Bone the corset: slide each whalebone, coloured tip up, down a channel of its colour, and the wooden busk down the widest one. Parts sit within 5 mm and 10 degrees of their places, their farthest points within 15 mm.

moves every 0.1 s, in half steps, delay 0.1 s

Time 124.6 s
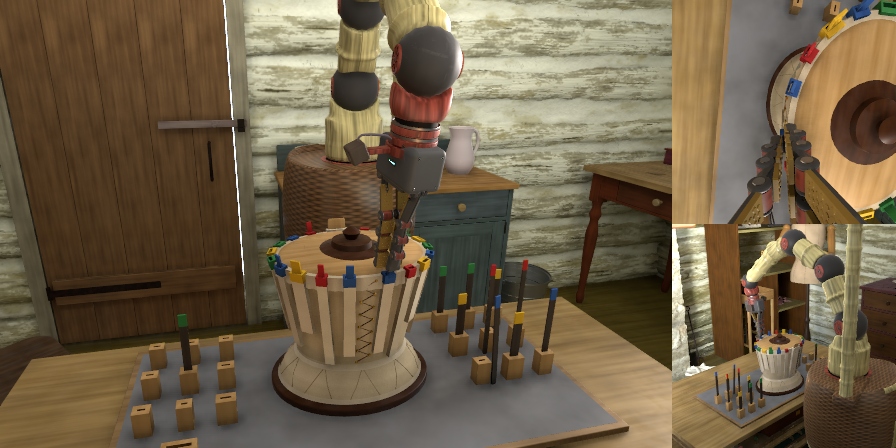C518 R522563407490598514461483590001e521440487

R501496504500500500511
R503496505
hold
hold
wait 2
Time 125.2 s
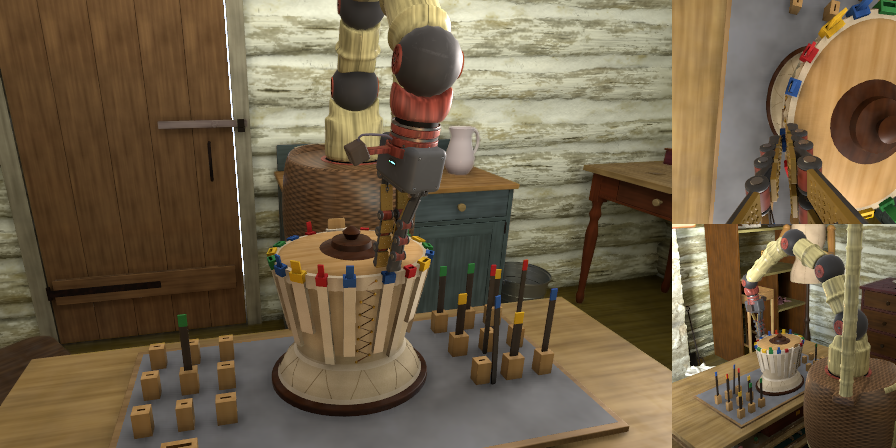C518 R522563407490598514461483590008e521440487

hold
hold
hold
hold
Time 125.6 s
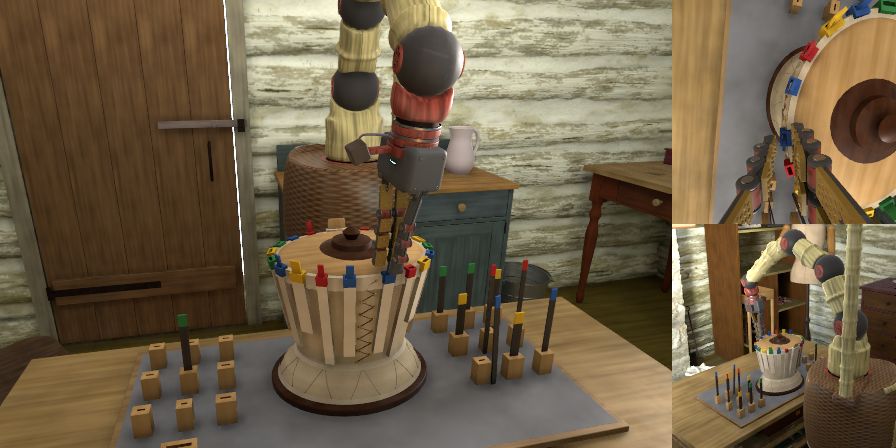C518 R522563407490598514461483590017e521440487

hold
R501494504
R501492504500500500505
R502480502
R502468498
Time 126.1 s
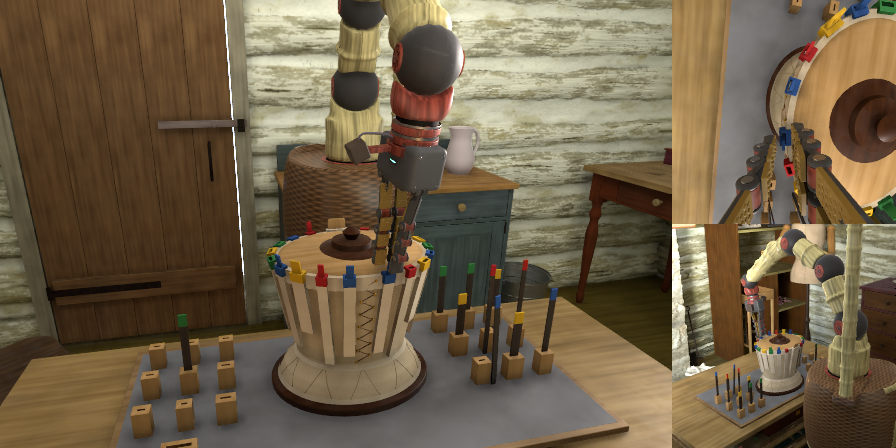C518 R522562407490598514461483590017e521440488

R505454497
R502450498
R484462501498502500500
R460484509498502498500
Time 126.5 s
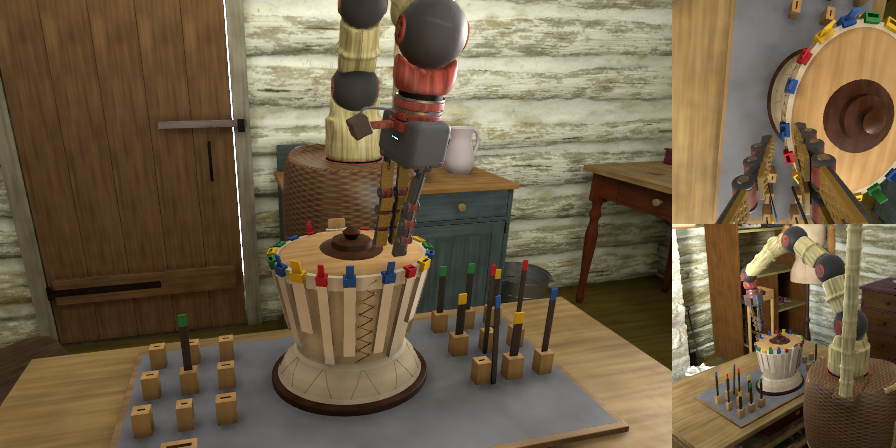C518 R522554406490599514461483591022e521437489

R428496516496504497500
R408496516494506497500
R393496518494506497500
R391496519494506499500
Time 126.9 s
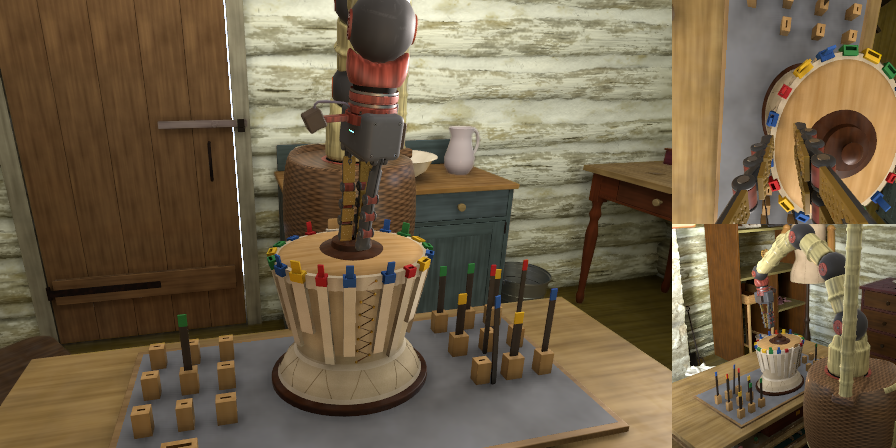C518 R504553409493599511464487592022e511433493

R393496522496506499500
R395494520496506499500
R393496520496506499500
R393500520494506499500
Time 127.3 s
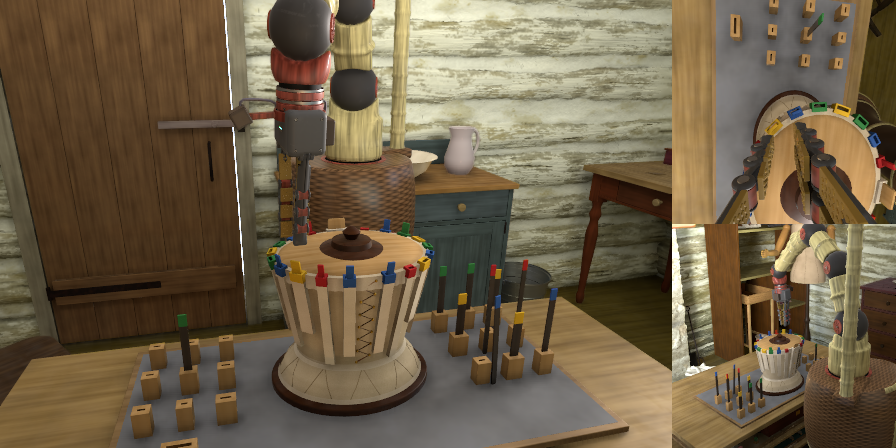C518 R484553412495599509468490594022e503431496

R393506518494506499500
R395516518494506497500
R402532517494506497500
R407550518494506499500
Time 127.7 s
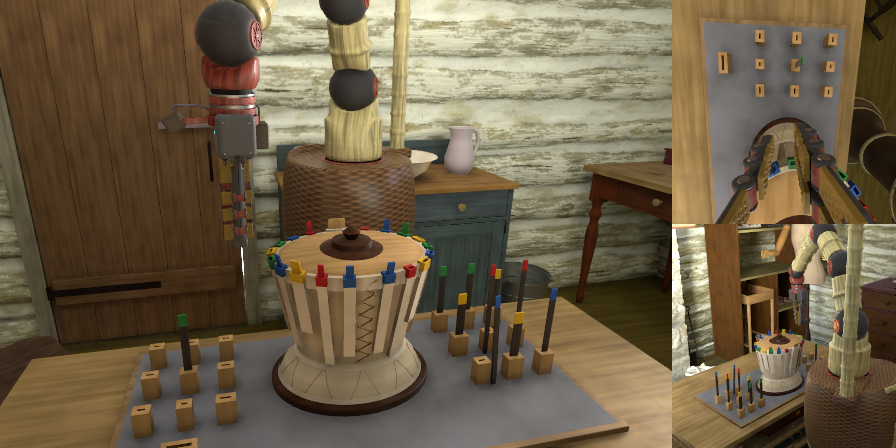C518 R461556416498600505472495596022e492432498

R416564518496506499500
R422570517496506499500
R428570516494506499500
R437566513494506499500
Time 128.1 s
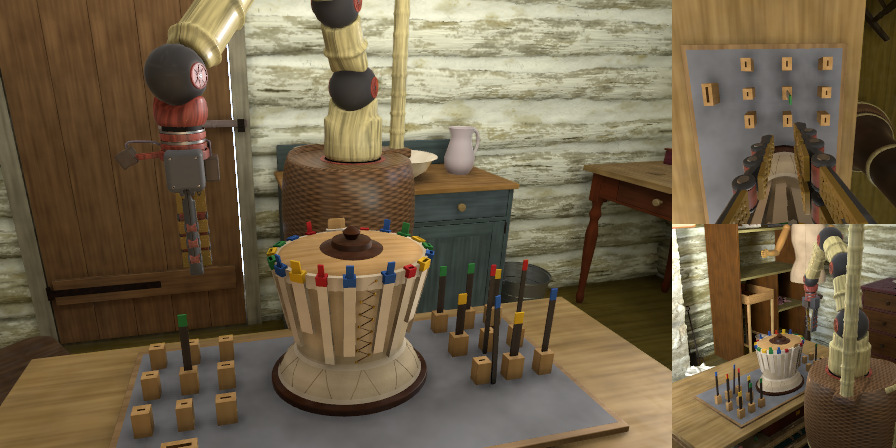C518 R444570418499600502476498597022e481439496

R460552509
R485536505
R500514502
R503502505
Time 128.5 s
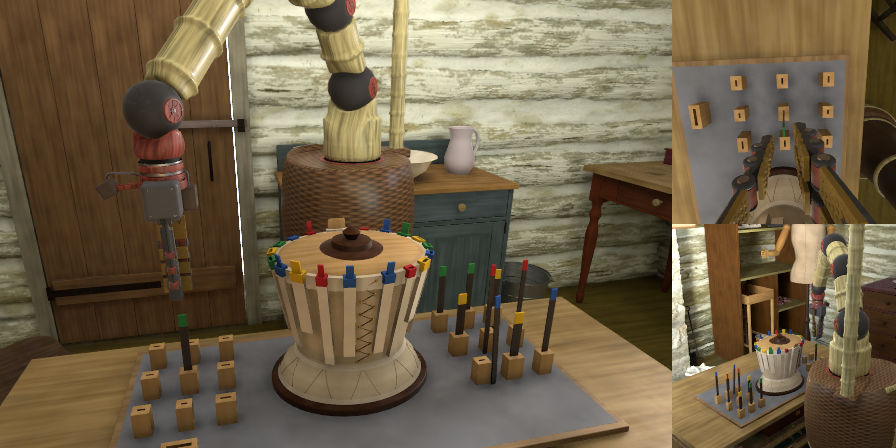C518 R436580419500600500478500597022e474446493

hold
hold
hold
hold
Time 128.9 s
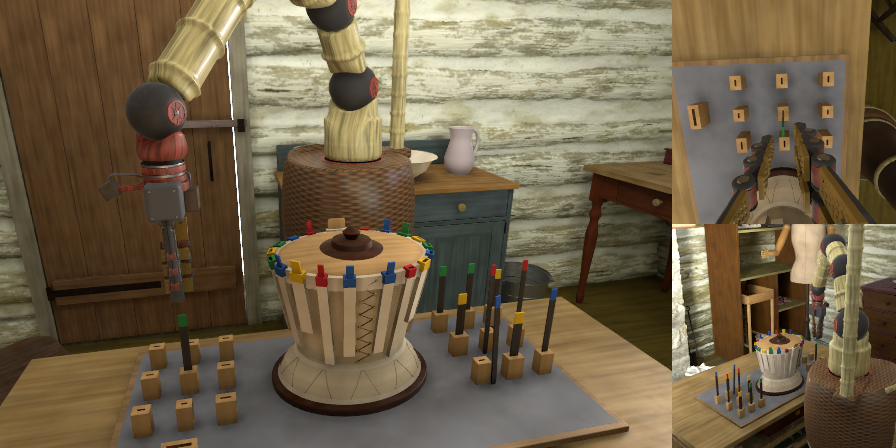C518 R436581420500600500478500597022e474446493

R502506502500500500491
R502516502
R502532502
R500540502
